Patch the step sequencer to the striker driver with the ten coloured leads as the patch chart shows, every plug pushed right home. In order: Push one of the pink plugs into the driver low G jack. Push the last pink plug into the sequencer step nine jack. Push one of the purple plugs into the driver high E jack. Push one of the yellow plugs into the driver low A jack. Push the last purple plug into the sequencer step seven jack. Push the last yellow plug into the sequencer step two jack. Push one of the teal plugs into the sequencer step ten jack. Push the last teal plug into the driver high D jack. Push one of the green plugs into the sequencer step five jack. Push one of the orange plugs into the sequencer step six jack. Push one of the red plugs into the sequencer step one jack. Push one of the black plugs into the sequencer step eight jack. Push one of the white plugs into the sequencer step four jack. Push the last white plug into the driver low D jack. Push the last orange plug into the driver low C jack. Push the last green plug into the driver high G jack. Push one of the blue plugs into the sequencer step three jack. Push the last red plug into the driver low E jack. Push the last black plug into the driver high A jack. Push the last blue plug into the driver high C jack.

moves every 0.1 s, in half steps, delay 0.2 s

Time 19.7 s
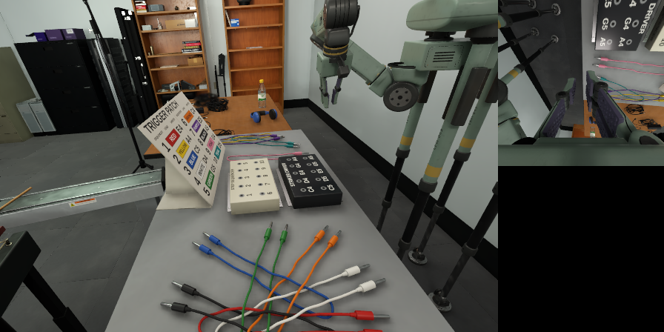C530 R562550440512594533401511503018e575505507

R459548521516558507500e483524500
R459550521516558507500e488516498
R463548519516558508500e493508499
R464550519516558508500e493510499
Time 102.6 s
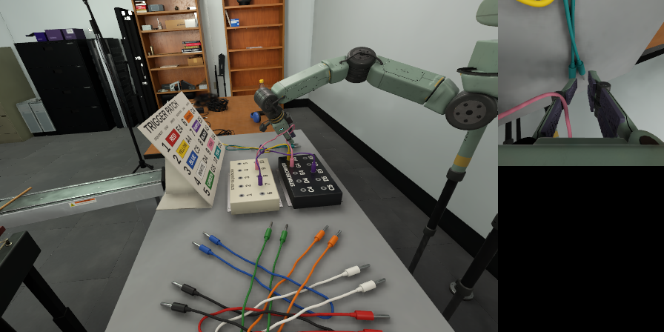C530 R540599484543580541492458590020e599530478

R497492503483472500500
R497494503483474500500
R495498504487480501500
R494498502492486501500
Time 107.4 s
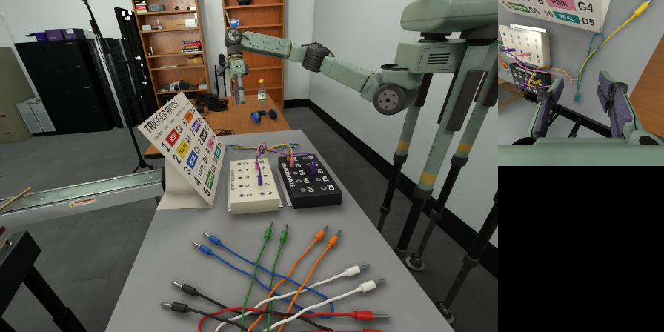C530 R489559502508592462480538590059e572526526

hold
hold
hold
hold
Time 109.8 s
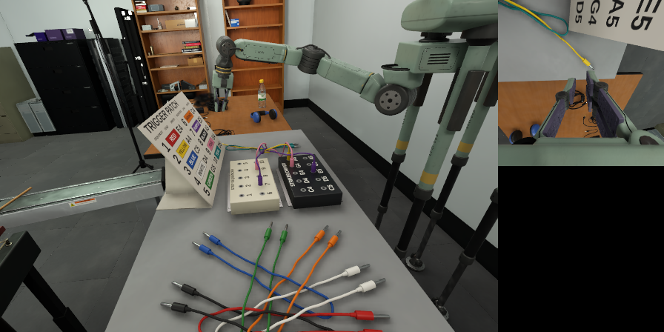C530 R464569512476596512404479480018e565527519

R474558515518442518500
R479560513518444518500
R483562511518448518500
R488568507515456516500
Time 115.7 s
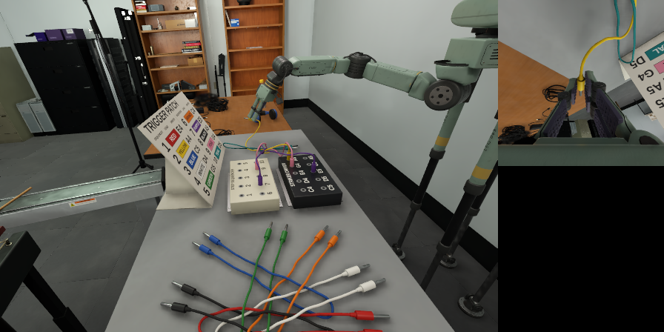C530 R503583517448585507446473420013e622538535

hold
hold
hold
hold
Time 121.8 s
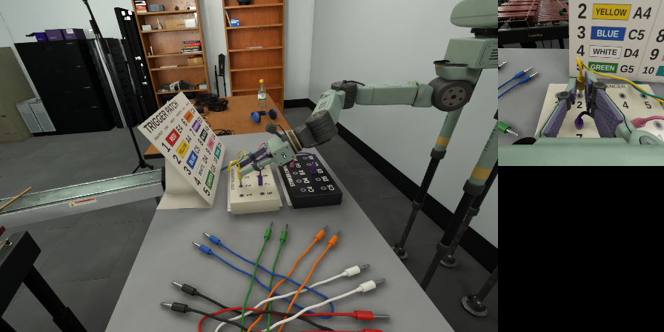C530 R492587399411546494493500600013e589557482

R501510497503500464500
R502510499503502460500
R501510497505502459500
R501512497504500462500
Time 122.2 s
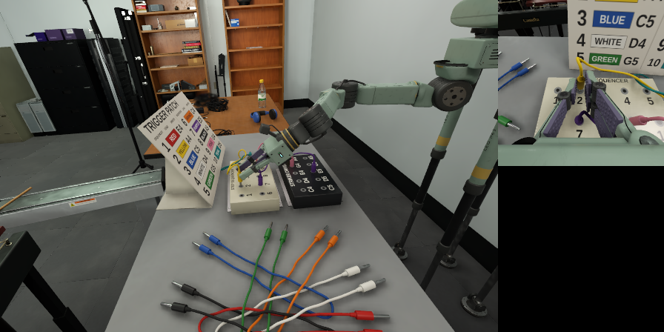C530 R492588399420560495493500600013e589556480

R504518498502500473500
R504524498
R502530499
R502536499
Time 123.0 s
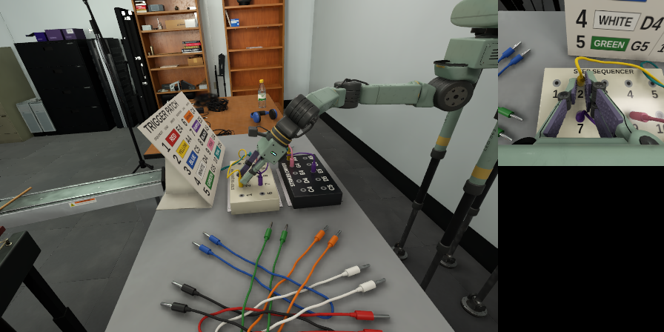C530 R492592399434575496494500600013e588554472

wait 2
R503512501501500497500
R503504501501500497510
R503500501499500498507
hold
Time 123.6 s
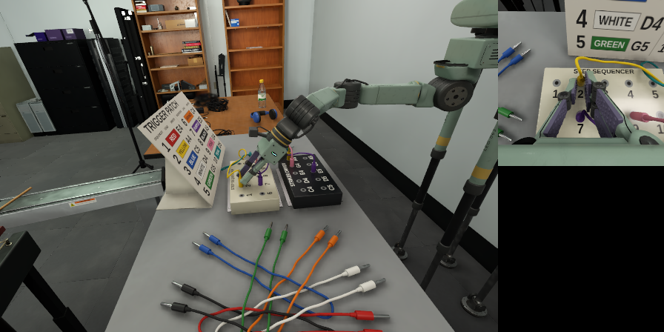C530 R492592399434575496493500600013e588554472

hold
R502500499
R511490500
R522474502
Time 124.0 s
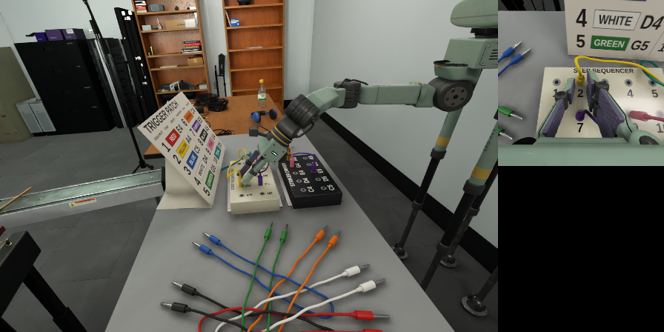C530 R493592399434575495493500600020e588554473

R536458505
R545446504
R542442502
R534440504504500498500
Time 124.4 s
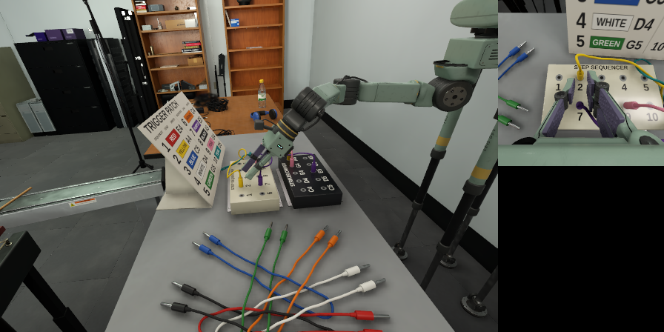C530 R499585400434575495493500600020e589550477

R526424511510492494500
R520406522519482488525
R509412537529472480500
R500434548535464475500
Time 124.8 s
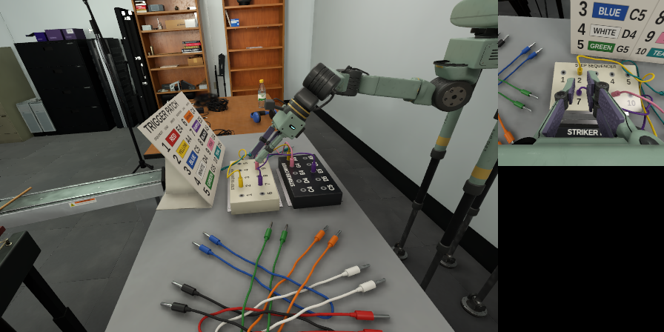C530 R505569402437578497487494599020e590541479

R492454561541460473500
R490466577543458472500
R488482593543456474500
R486500605541458475472
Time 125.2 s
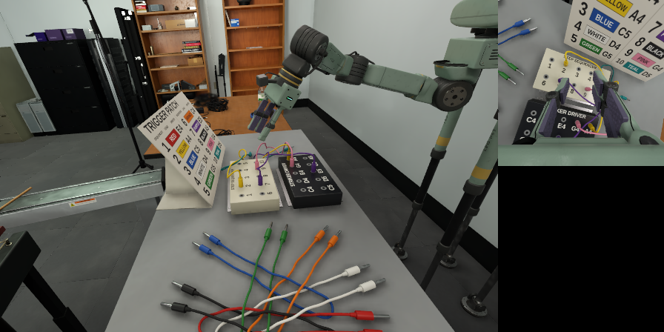C530 R505559412451587503463476590044e592533476

R485518612541460475500
R483532613540462475500
R485544607538462476500
R484556606538462476500
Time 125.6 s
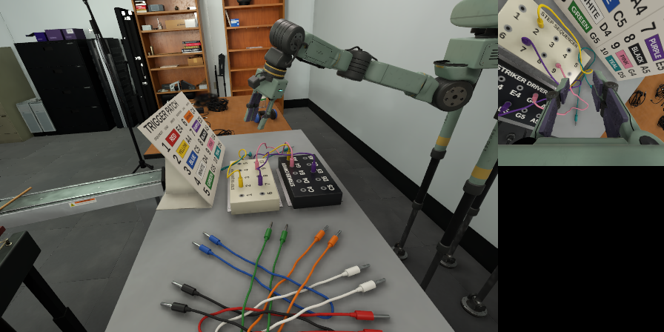C530 R503560433465592516434464565036e593529475

R486568598540462475500
R488578589540462475500
R490588575540462475500
R491592562537464479500
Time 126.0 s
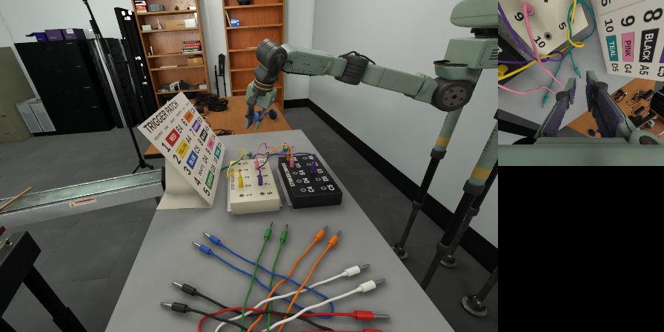C530 R500572454476591533413464535017e592533478

R495590541526474485500
R498578522514486492500
R499556509505494496500
R501538502502498499500
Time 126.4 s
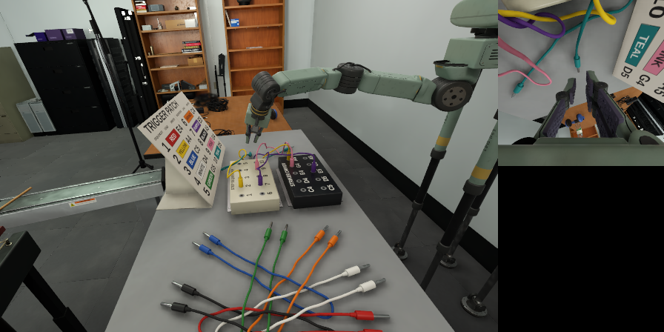C530 R499590466479586547404473508017e591541480

R500518500
R500510500
hold
hold
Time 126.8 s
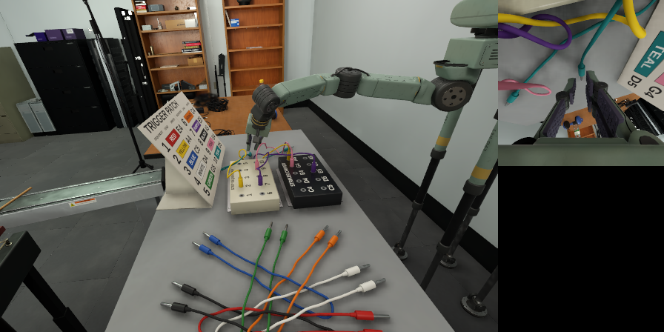C530 R499597466479585548404473506017e590545481

hold
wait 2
R500504504491496499500
R499510507480494499500
R496512510476492499500
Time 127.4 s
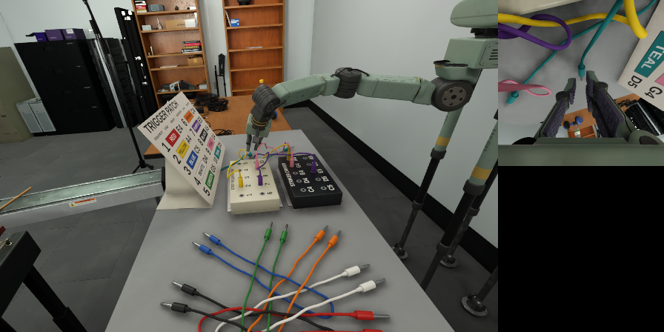C530 R499597466479585548404473506017e590545481

R495514509477492501500
R494518502486494502500
R494524500494498500500
R494522496
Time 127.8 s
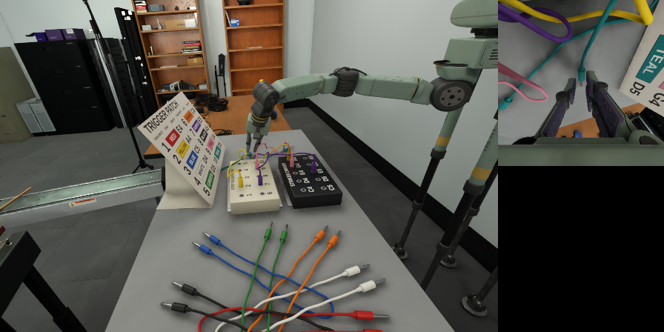C530 R498601468477592532404474505017e592546491

R496518495
R497510497
R497508499
hold
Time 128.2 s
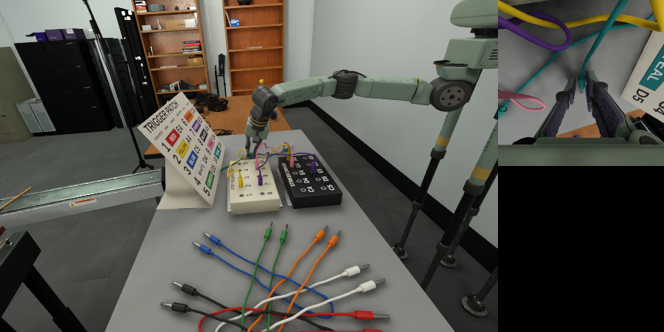C530 R497604467477592532403474505017e591548490

hold
R501500502500500500483
hold
R500500500
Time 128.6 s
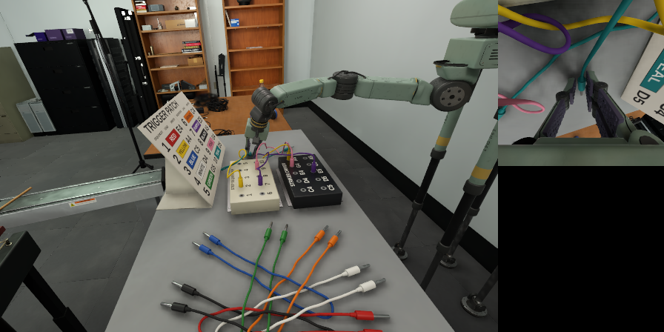C530 R497605467477592532404474505017e591549490

hold
hold
hold
hold
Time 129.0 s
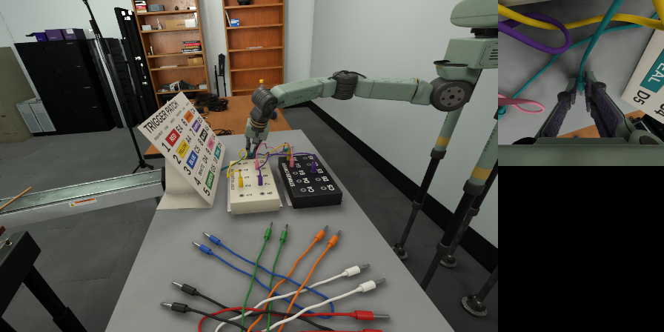C530 R497605467477592532404474505013e591549490

hold
R500484500
R500464500498500501500
R500438500494502502500
R502426499489504505500
R502422499479510506500
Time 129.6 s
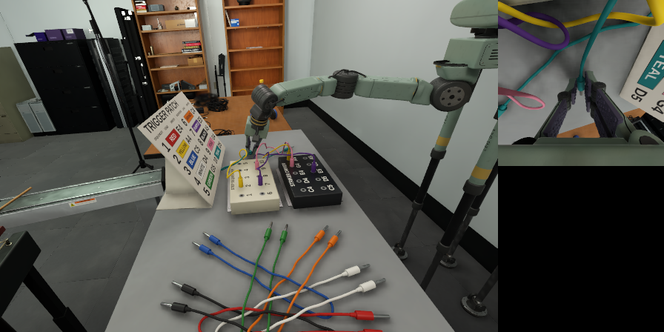C530 R497600467476592531404474505013e592545490

R501428497470514510500e513482538
R503434497466516512500
R503438492466516512500
R506438487464516512500
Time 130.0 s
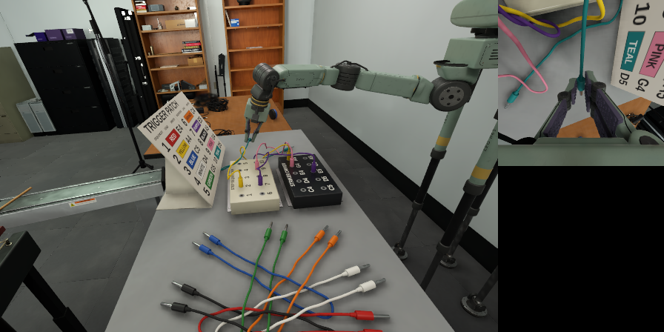C530 R497586467473594520406470515013e594541494

R506442483463514511500
R506446478464514512500
R507450474464516512500
R509454468466516512500
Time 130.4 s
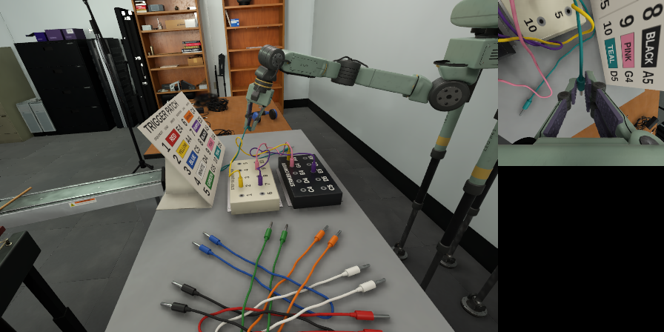C530 R498572464465594497412468535013e598539505

R510456466464516512500
R510464461464514512500
R509472459464514512500
R511480457463516511500
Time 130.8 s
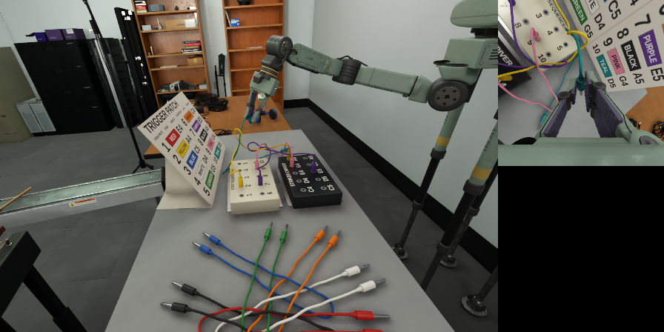C530 R500564458456588482419470550013e601540511

R511488457463516511500
R511498459464516512500
R511506459464514512500
R509516464464514512500e516566530
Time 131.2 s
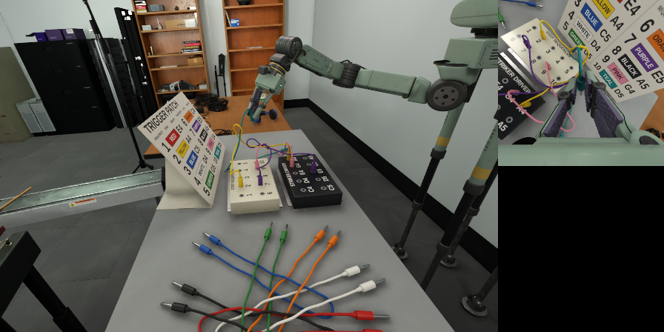C530 R502559450446577467428478566013e604545518

R508528467464516512500
R506540472465516514500
R507552475466514512500
R508564482473510509500
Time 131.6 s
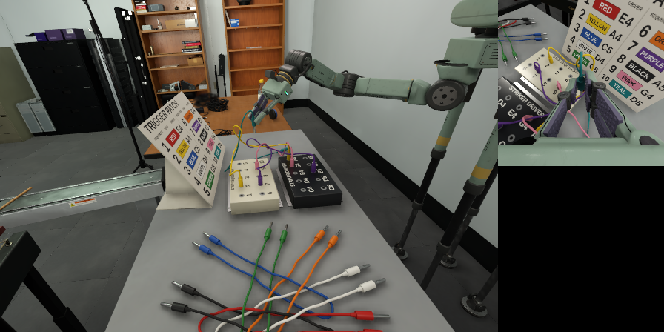C530 R503562442435562456438489577013e607558523

R504568490483506507500
R501556493
R501538497
R500520500
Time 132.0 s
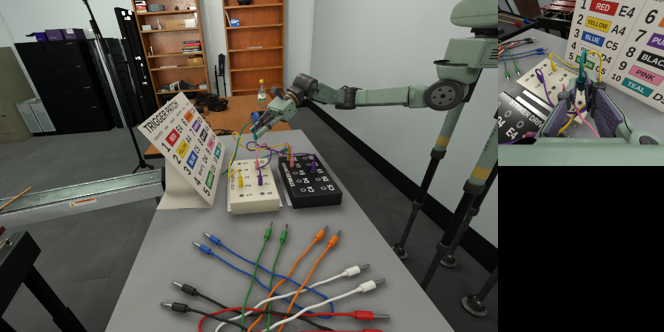C530 R505576438427547451444500583013e613576526

R501510502
hold
R500500500
hold
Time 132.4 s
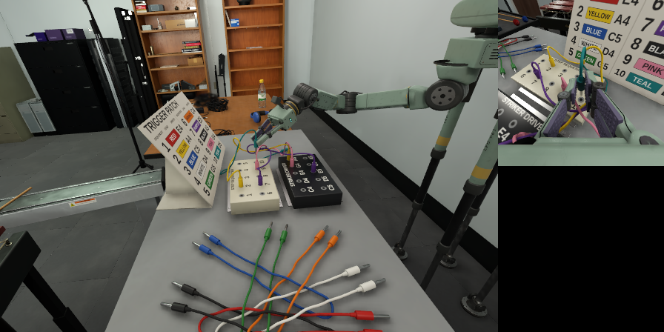C530 R505580438427547451444500583013e613578526

hold
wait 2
R497512499499502498500
R497524499498502494500
R497530499
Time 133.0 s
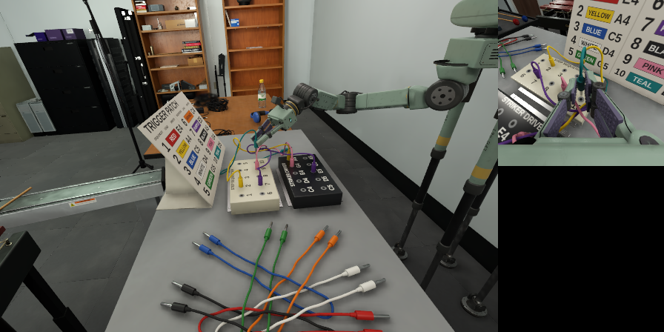C530 R505580438427547451444500583013e613578526

R499528498
R500528500
R500530500504500498500
R500522500509500490500
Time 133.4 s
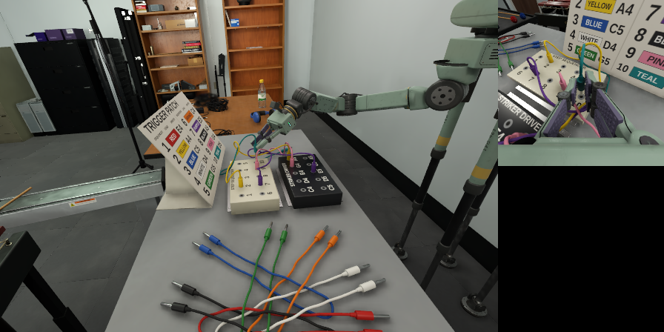C530 R504585438427549451445502584013e613580526

R500516500513502480500
R500508500517500474500
R500508500521500472500
R500508500522500469500
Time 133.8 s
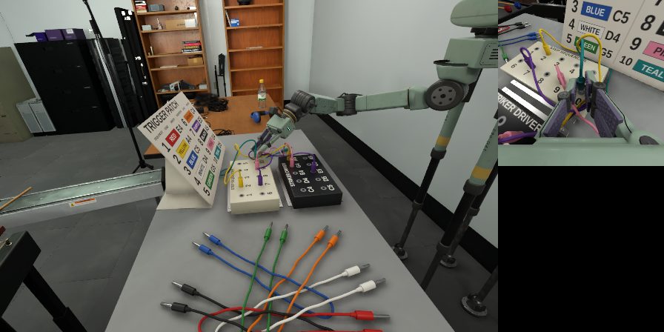C530 R504589437431555454445502584013e611578524

R500510500522502469500
R501518502515500479500
R503524501
R503526501
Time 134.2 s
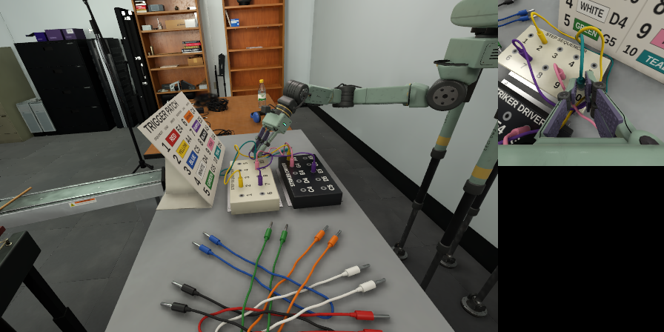C530 R504590437445575463446501584013e603565517

R503532501
R501538502
R501540502
hold
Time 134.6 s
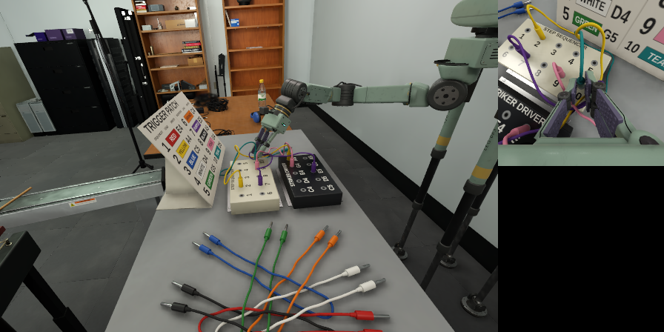C530 R504590437444574463446501584013e604566517

R503534501
hold
hold
R503532501
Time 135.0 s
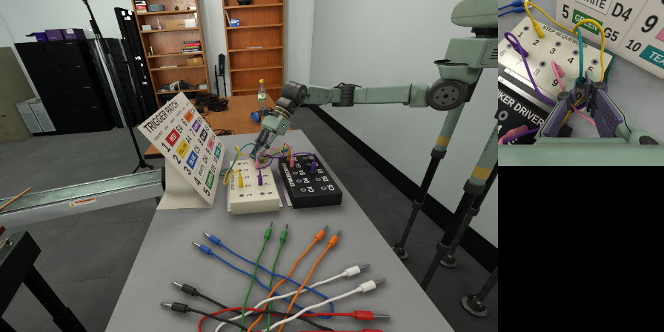C530 R504592437444574463446501584013e604567517

R503538501
R503540501
R503540501
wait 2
R503520501502500495500
R503504501501500497510
R503500501500500500508
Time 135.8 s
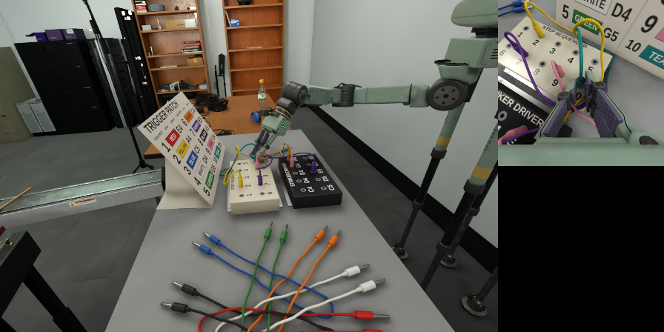C530 R504592437444574463446500584013e604567518

hold
hold
hold
R499500503494500507500
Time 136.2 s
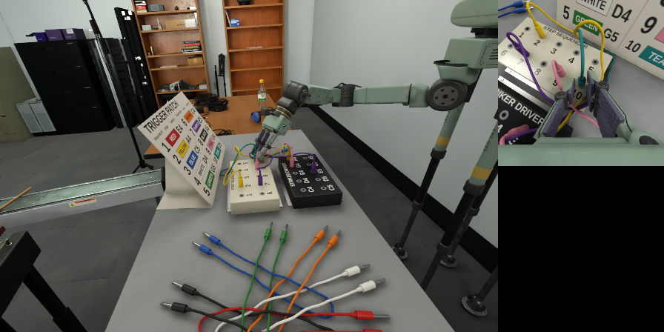C530 R504591437443574463446500584020e604567518

R500496504488500518500
R502494506484498524500
R503492503484498524500
R503494501489498515500
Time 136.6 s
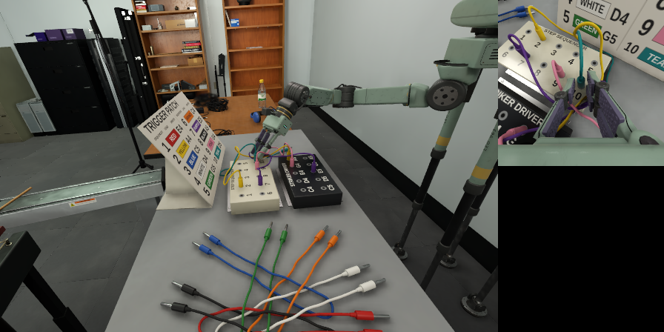C530 R504591438438567460446500584021e608572522

R500498500496500506500
hold
hold
hold
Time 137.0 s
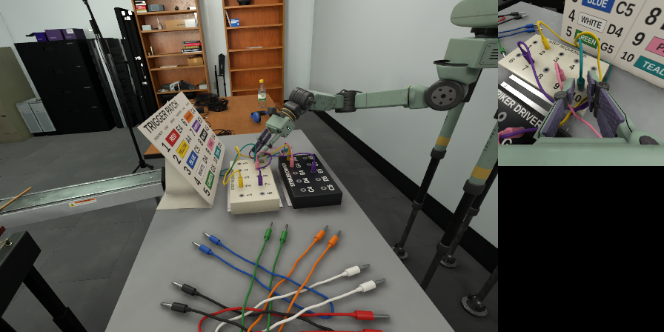C530 R504590438433559455445500583021e610576524

hold
R498502501508500488497
R497504499518500475500
R498502496523500467500
R498502496522500469500
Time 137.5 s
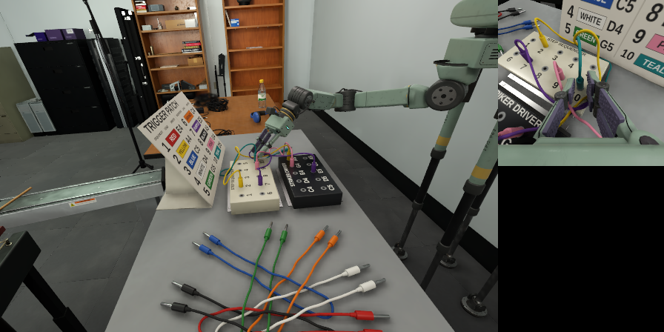C530 R504590438438567459445500583018e608571522

R499498498513500480500
hold
hold
hold
